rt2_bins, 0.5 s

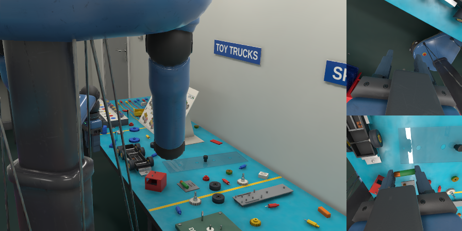R 535 -109 107, 0 -1 -100, 67 -74 1, 49. L 487 215 91, 0 0 -100, -60 -80 0, 52. Base. Camera -741 -431 668, 92 23 -31, 24 -97 1

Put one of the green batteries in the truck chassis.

0 142 153 138 128 130 200 150 128 128 128 128 128 128 113 128 128 128
